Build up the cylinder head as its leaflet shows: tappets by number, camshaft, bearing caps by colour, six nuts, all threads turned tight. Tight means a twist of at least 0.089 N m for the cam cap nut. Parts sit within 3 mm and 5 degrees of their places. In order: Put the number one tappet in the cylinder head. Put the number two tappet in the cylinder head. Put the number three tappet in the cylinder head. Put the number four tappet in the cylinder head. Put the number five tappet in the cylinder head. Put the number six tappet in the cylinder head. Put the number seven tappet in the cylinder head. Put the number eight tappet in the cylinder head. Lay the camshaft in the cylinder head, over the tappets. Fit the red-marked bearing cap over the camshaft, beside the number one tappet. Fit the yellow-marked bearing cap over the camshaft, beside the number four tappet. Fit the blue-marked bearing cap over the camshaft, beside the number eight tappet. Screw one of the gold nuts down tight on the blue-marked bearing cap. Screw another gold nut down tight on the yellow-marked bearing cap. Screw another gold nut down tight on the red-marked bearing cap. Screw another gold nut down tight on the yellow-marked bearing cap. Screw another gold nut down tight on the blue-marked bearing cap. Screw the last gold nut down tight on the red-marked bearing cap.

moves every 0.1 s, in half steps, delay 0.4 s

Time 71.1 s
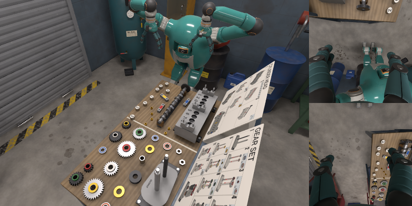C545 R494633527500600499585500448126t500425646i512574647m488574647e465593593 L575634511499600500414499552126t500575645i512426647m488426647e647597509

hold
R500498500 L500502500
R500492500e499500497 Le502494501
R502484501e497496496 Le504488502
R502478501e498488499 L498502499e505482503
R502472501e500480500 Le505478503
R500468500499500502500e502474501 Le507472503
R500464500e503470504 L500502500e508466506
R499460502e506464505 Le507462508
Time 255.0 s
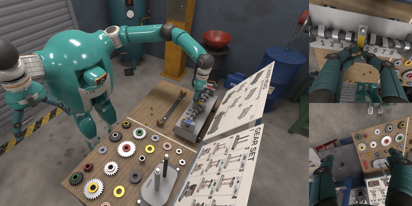C545 R415605333501600500569499573126t500425646i512574647m488574647e346573344 L559664424499600500447500415002t500511645i512489647m488495645e521597487

L504500502498618499500
L504500502498618499500e501500503
L504500502498610499500
L503500499498570499500
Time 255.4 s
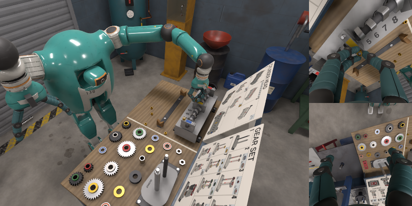C545 R415605333501600500569499573126t500425646i512574647m488574647e346573344 L559664425499600501401500489002t500512645i512490647m488495646e521599488

L503500499500524500500
L501500498500504500500
hold
L501500498500492500500t500493497i500506497m500501499
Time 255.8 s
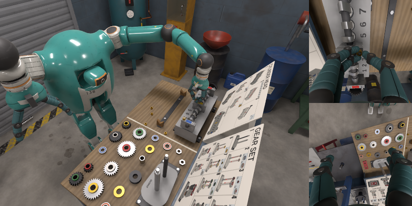C545 R415606333501600500569500573126t500425646i512574647m488574647e346573344 L560664425500600500427500569002t500512645i512490647m488495646e521599489

L501500498500452500500t500498499i500502499m500501500
L501500498500410500500t500501500i500499500m500499500
L502498496500388500500t500502500i500497500m500498500
L502498496502384501500t500503500i500496500m500496500
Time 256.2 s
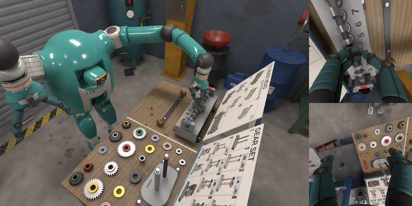C545 R415605333501600500569500573126t500425646i512574647m488574647e346573344 L560664425500600500435500576002t500512645i512490647m488495646e521600489

L499496497502386501500t500504500i500495500m500495500e496488494
L499496497500388500500t500504499m500492500
L501496498501386498500
L503502499502384501500t500499500m500495501
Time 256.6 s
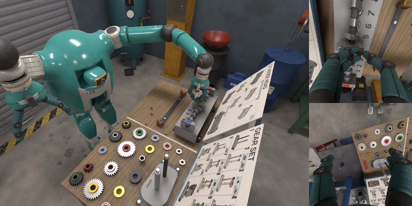C545 R415605333501600500569500573126t500425646i512574647m488574647e346573344 L560664425500600500405500530006t500514646i512489646m488494646e521599489

L504500497502386501500t500499500
L503500499502386501500
L500500500500386500500
L502500501501386498500e498486499
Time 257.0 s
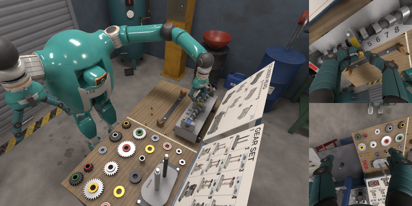C545 R415605333501600500569500573126t500425646i512574647m488574647e346573344 L560663425500600500415500447016t500518645i512484646m488487646e521597488

L504500502503386499500
L502500501502388501500
L502500501500386500500
L501500503500386500500
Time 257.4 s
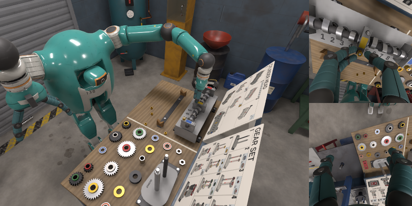C545 R415606333501600500569500573126t500425646i512574647m488574647e346573344 L560663424500600500486500401016t500517645i512484647m488484647e520597487

L501500503502386501500
L499500502502386501500
L499500502500386500500e496484498
L498500504500386500500
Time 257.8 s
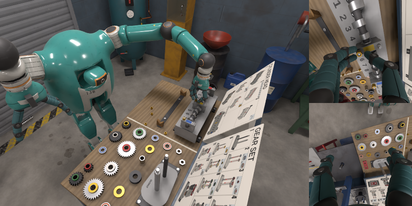C545 R415605333501600500569500573126t500425646i512574647m488574647e346573344 L561664424500600500566500424016t500517645i512484647m488484647e520595486

L499498502502386501500
L499502502502386501500
L497502501502388501500
L497502501502386501500
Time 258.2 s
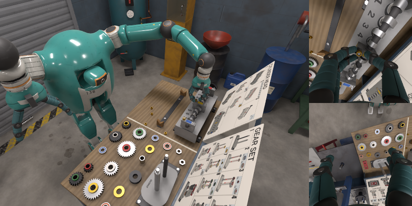C545 R415605333501600500569500573126t500425646i512574647m488574647e346573344 L561664425500600500600500501016t500517645i512484647m488484647e520593486

L497502501502386501500
L498504499500394500500
L498502499501434498500
L500500500500476500500
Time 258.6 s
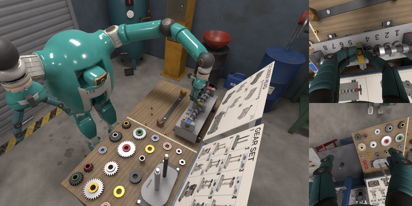C545 R415606333501600500569500573126t500425646i512574647m488574647e346573344 L561664425500600500565500576016t500517645i512484647m488484647e519591486

L500500500
hold
L500500500500498500500t500497500i500504500m500505500
L500500500500484500500t500496500i500505500m500506500
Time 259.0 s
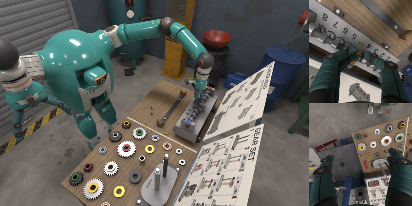C545 R415605333501600500569500573126t500425646i512574647m488574647e346573344 L560664425500600500499500600016t500517645i512484647m488484647e518589485

L500500500500470500500t500496500i500505500
L498498499500468500500t500496500i500505500m500506499
L498500499502474501500t500496501i500505500m500506500
L500500500t500496500i500505500m500505500
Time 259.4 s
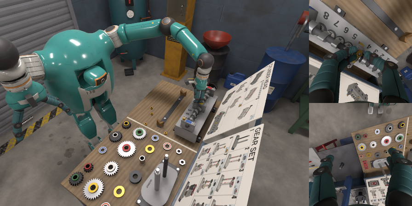C545 R415605333501600500569500573126t500425646i512574647m488574647e346573344 L560664425500600500497500600015t500517645i512485647m488485647e518589485

L500500500500508500500t500499499i500502499m500501499
L502502501498552499500t500496497i500503498m500503498
L502502501498596499500t500492496i500506497m500505497e503504504
L502500501500616500500
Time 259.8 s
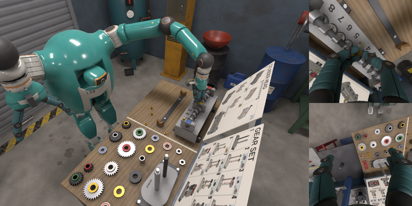C545 R415605333501600500569500573126t500425646i512574647m488574647e346573344 L560664425500600500475500597005t500512646i512490647m488491647e518589485

L502498501500618500500i500506497m500505498
L503498499498618499500t500493497i500506497
L503500499498618499500
L503498499498618499500i500506498
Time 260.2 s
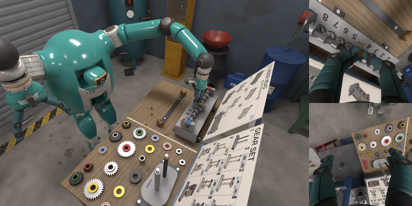C545 R415606333501600500569500573126t500425646i512574647m488574647e346573344 L560664425500600500512500599002t500511645i512491647m488493646e519589485

L503500499500618500500
L502500501500618500500
L502500501500620500500e500502500
L502500501498620499500
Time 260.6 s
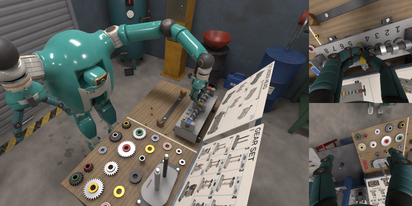C545 R415605333501600500569500573126t500425646i512574647m488574647e346573344 L561664425500600500585500553001t500510645i512491646m488493646e519592486

L502500501498618499500
L502500501498618499500
L502500501500618500500
L501500503500618500500
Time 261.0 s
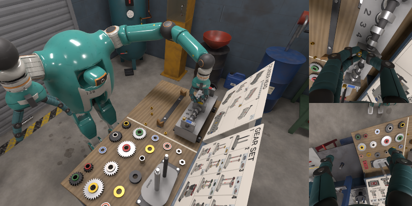C545 R415606333501600500569499573126t500425646i512574647m488574647e346573344 L561664424500600500594500466001t500510645i512491646m488493646e520594486

L501500503498618499500
L501498503498618499500
L501500503498618499500e499500502
L502500501498618499500
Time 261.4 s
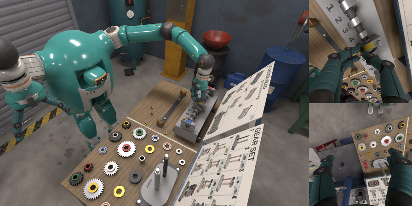C545 R415605333501600500569499573126t500425646i512574647m488574647e346573343 L560664424500600500533500405001t500510645i512492646m488493646e520596486

L502498501498618499500
L501500503498618499500
L503500504498620499500
L503500504500620500500
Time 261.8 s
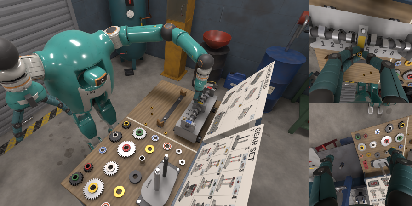C545 R415605333501600500569500573126t500425646i512574647m488574647e346573344 L560665424500600500447500415001t500511645i512492646m488493646e521597487

L501498503500618500500
L504500502498618499500e501500503
L504500502498610499500
L501498503500568500500
